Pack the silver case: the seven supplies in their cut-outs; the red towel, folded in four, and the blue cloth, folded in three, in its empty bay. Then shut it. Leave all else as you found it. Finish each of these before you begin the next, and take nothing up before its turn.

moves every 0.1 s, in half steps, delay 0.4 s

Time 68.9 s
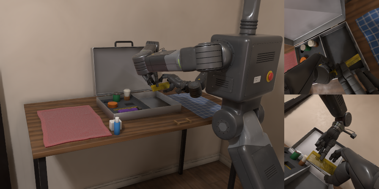C518 R536602618444558560461418543051t516514625i524580626m506580625r490541560l478540554e622560629 L525600613540581458555442440001t515461625i524445625m506444625r490458556l478458551e506554541

R502496496
R508492493
R515484487e513508501
R525476478e523514502
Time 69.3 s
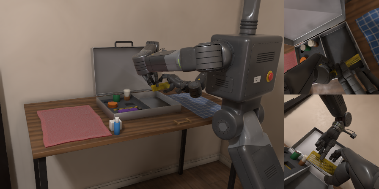C518 R536602618444558560461418543052t515513625i524581626m506580625r490540565l479539559e622560629 L525600613540581458555442440001t515461625i524445625m506444625r490458556l478458551e506554541

R532470473e524510504
R529474474e516506503
R523480484e515510500 L499500497
R523486497495500496500e534508507 L488502497503502499500
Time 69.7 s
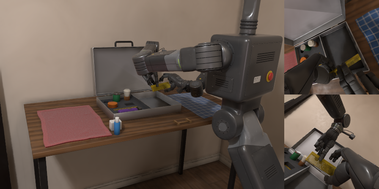C518 R539600616444558560461418543052t515513625i524581626m506580625r490540566l479539560e624561630 L525600613540581458555442440001t515461625i524445625m506444625r490458556l478458551e506554541

R531492514491498490500 L472506494506504501500
R546494534484496482500 L448514490511508500500
R562490547478496477500 L427520487513512499500
R573488552475494473500e617428524 L409526483515514500500
